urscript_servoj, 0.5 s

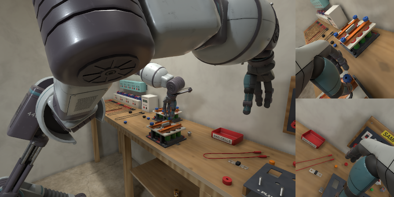R joints 59 118 -21 103 115 -54 2, 583 -636 312, 0 0 -100, 100 0 0, 119, tips 21 -14 152, 30 130 154, 6 130 155. L joints 146 3 -111 91 96 -104 151, 701 -108 124, 0 0 -100, -33 -94 0, 36, tips 21 -30 153, 33 -86 154, 9 -86 154. Torso joints 346. Base. Camera -54 -834 464, 60 77 -20, 78 -62 -3
servoj([1.0222, 2.0648, -0.3655, 1.7947, 2.0079, -0.9462, 0.0375]) # right
rq_move(0) # right
set_thumb([0.021, -0.014, 0.152]) # right
set_index([0.030, 0.130, 0.154]) # right
set_middle([0.006, 0.130, 0.155]) # right
servoj([2.5460, 0.0461, -1.9400, 1.5828, 1.6764, -1.8141, 2.6437]) # left
rq_move(178) # left
set_thumb([0.021, -0.030, 0.153]) # left
set_index([0.033, -0.086, 0.154]) # left
set_middle([0.009, -0.086, 0.154]) # left
set_torso([0.346])
set_base([0.000, 0.000, 0.0000])

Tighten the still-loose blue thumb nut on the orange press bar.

servoj([2.5304, 0.0439, -1.9465, 1.5863, 1.6650, -1.8062, 2.6539]) # left
rq_move(207) # left
set_thumb([0.021, -0.038, 0.153]) # left
set_index([0.033, -0.078, 0.154]) # left
set_middle([0.009, -0.078, 0.154]) # left
set_base([0.000, 0.000, 0.0001])
